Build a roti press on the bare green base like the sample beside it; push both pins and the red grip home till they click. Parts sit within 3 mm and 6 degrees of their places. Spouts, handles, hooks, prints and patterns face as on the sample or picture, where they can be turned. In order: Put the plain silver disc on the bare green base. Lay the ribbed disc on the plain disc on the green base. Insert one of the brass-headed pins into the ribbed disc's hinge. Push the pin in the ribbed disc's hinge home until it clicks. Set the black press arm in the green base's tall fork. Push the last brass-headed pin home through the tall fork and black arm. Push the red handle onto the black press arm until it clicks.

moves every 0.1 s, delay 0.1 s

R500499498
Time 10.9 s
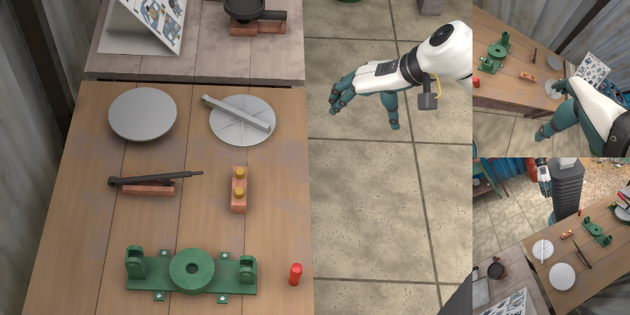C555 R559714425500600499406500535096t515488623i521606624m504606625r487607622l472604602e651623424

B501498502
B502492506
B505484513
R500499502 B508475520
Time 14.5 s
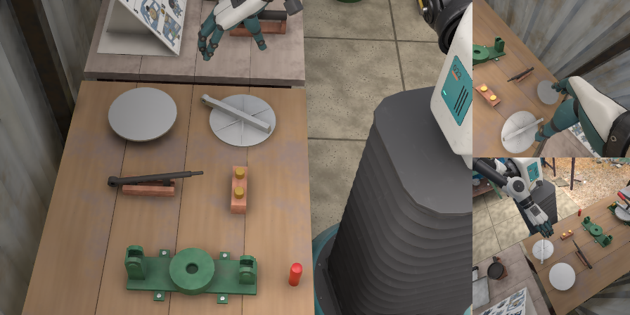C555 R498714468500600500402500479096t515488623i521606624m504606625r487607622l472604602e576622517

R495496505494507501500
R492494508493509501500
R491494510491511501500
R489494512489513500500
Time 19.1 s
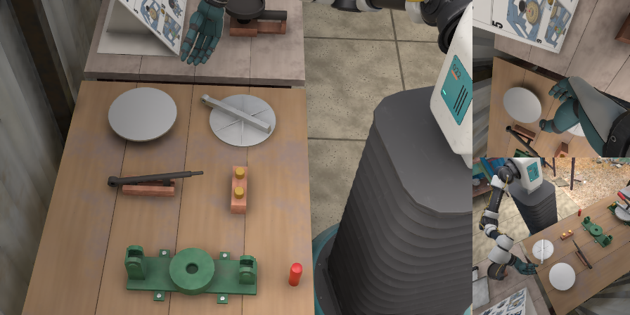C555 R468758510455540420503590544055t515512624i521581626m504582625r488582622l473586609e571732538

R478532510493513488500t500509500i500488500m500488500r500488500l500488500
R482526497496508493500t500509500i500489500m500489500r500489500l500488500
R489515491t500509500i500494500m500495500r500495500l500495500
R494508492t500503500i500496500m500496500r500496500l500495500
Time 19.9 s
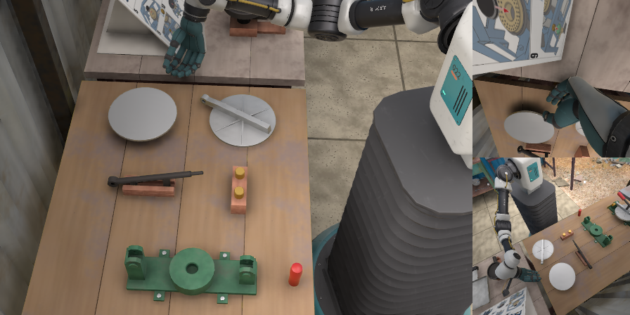C555 R458772512449540424522592534018t516530624i521563625m504564625r488566622l472568609e556739521

hold
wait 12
R502498500
hold
hold
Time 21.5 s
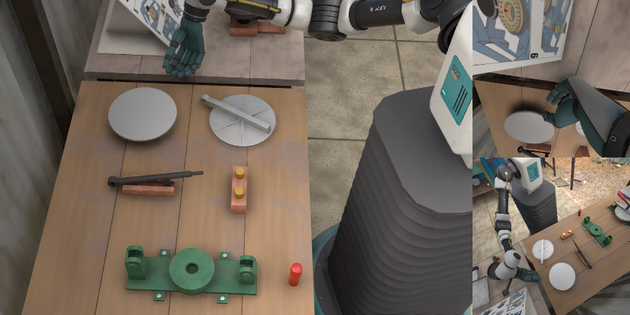C555 R457772512449540424522591534021t515528625i521565626m504565625r488566622l472568609e556739521

R502497499
hold
hold
R500500495
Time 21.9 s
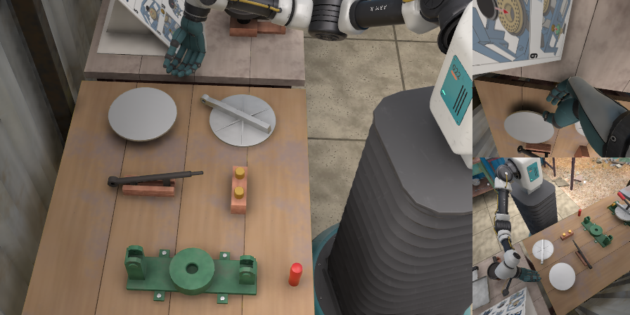C555 R458772512449540424522591534021t515528625i521565626m504565625r488566622l472568609e557739521

R498503490
R495505483500499500500
R494506479
R493506476500499499500
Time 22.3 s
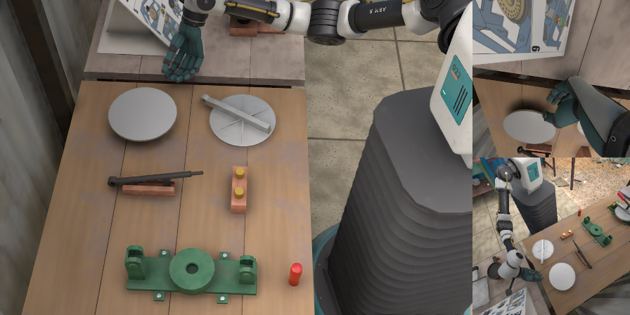C555 R456774508450540423522591534021t515528625i521565626m504565625r488566622l472568609e555740518

R492506477
R491503478500499500500
R490500479t500505500i500494500m500495500r500494500l500495500
R491499482
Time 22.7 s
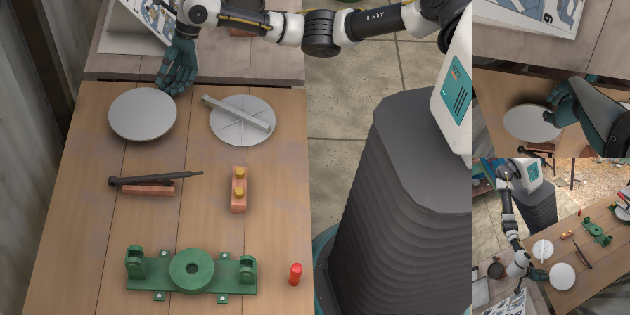C555 R453776499451541423522591534021t515529625i521565626m504565625r488566622l472568609e552742511

R493498486t500505500i500494500m500494500r500494500l500495500
R497498492t500505500i500494500m500494500l500495500
R499497496t500505500i500494500m500494500r500500499l500495500
Rt500505500i500493500m500494500l500495500
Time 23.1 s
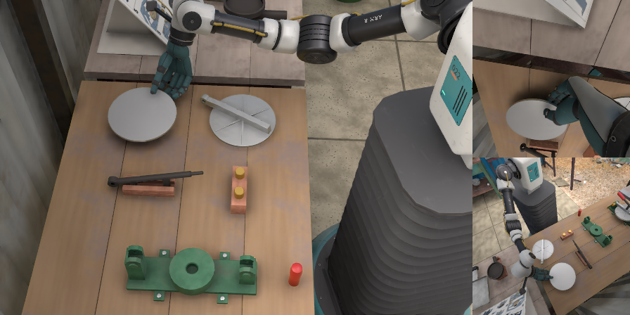C555 R450777495451541423522591534007t515535625i521557626m504557626r487559622l472561609e548742506

Rt500502499i500497499m500498499r500499500l500493500
Rt501517493i499490495m500495497r500499500l500493500
Rt504533484i498482491m501491495r500497499
Rt506543474i498476487m501487493r501494498
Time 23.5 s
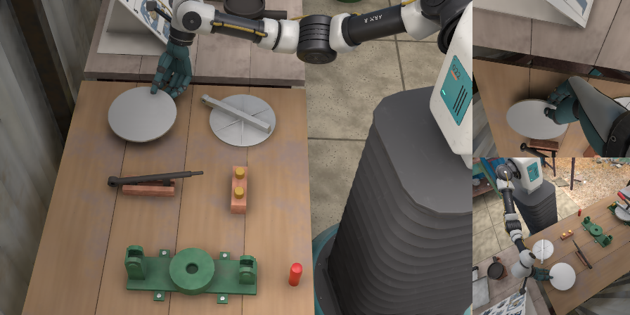C555 R450777495451540423522591534002t515538624i521555626m504556626r487559621l472553609e548742506

Rt507540476i500475487r501495498
Ri502474487m501486493
hold
Rt506538477
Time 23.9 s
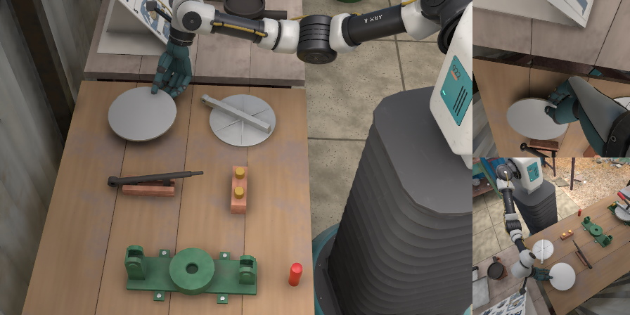C555 R450776495451540423522592534000t515540623i521555626m505556626r488558621l472551609e548742506

hold
R501499500
hold
hold
hold
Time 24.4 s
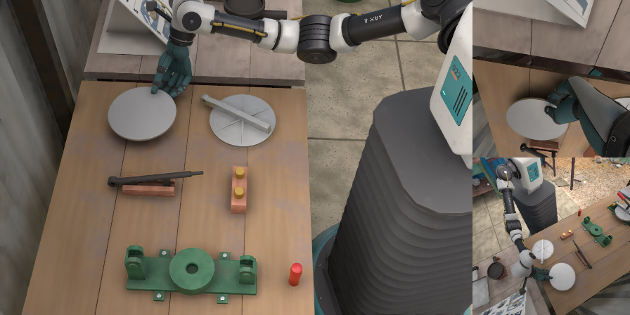C555 R450777495451540423522592534000t516540623i521555626m507556626r488558621l472551609e548742506

R502497499497500501500m498485492
R502495500494500504500
R502494500489501507500
R502492500486501509500
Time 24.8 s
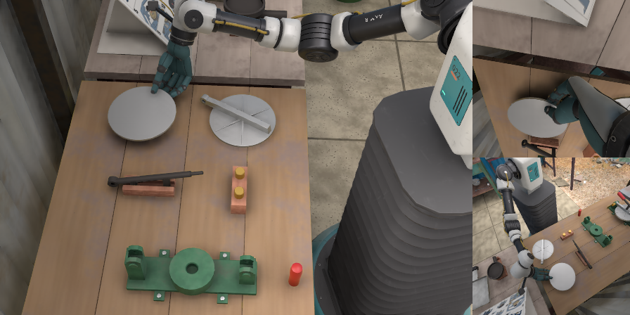C555 R450776495450535421519594529000t516540623i521555626m507555626r488557620l472551609e549742507

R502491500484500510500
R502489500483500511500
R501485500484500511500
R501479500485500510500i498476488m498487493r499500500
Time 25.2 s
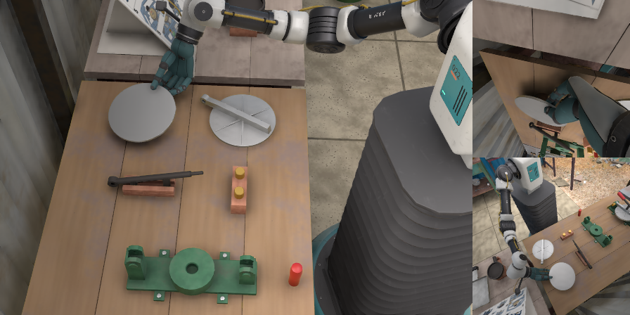C555 R450773495446511416507599509000t516539624i521554625m507554625r488555620l472551609e555743514

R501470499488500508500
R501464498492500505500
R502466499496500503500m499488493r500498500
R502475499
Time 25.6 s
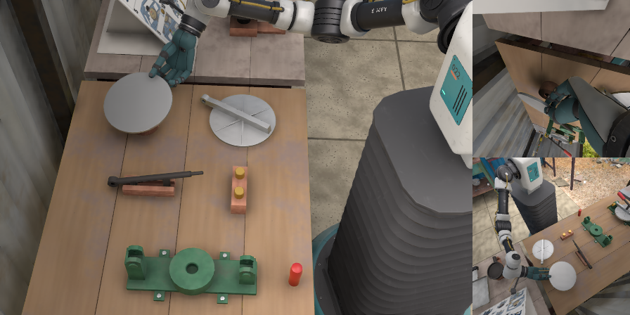C555 R450762495446495416498600496001t516539624i522555626m505555625r487555620l472551609e558741521

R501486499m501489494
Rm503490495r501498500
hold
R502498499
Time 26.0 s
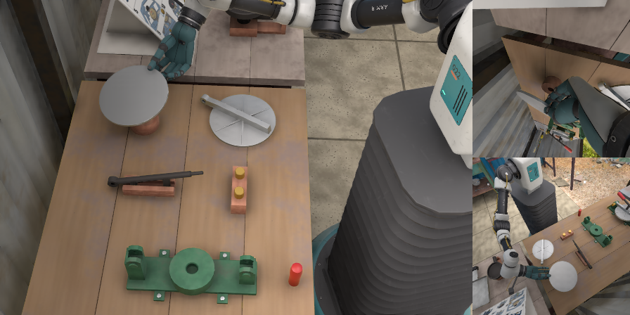C555 R450757495446495416497600495001t517539624i522555626m504554624r488554620l472551609e558740523

Rm500489494r500497499
R502497499499500501500 B500504500
B500517500
B499533500
